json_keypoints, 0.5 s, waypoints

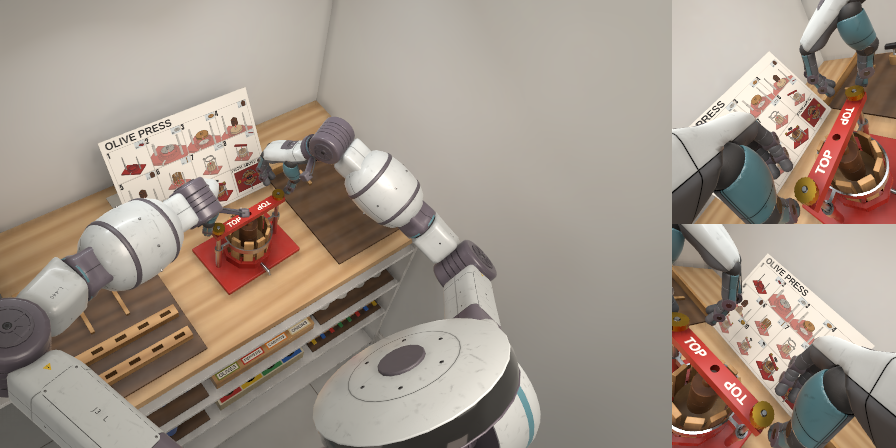R 728 -328 197, 0 0 -100, 94 35 0, 37, tips 21 29 154, 34 86 155, 9 87 154. L 718 -114 197, 0 0 -100, -87 50 0, 37, tips 21 -29 154, 34 -86 155, 9 -87 154. Base. Camera -51 316 1430, 39 -45 -80, -60 -79 15
{"right": {"points": [728.4, -327.3, 317.2, 701.2, -337.8, 197.3, 754.8, -318.0, 197.0], "thumb": [21.2, 29.1, 153.6], "index": [33.6, 86.0, 154.9], "middle": [9.0, 87.3, 154.3]}, "left": {"points": [718.0, -114.5, 317.1, 693.6, -100.1, 197.0, 742.9, -128.4, 197.1], "thumb": [21.2, -29.4, 153.6], "index": [33.7, -86.3, 155.0], "middle": [9.1, -86.9, 154.4]}, "base": [0.0, 0.0, 0.000]}

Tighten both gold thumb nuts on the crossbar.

{"right": {"points": [701.7, -309.8, 317.2, 686.4, -325.5, 197.2, 716.4, -294.6, 197.1], "thumb": [21.6, 36.0, 152.4], "index": [33.6, 81.3, 154.5], "middle": [9.0, 83.0, 154.0]}, "left": {"points": [688.9, -126.8, 317.1, 662.8, -123.7, 197.1, 714.2, -129.8, 197.0], "thumb": [21.1, -31.2, 153.6], "index": [33.6, -84.9, 155.0], "middle": [9.1, -84.6, 153.9]}, "base": [0.1, 0.4, 0.000]}
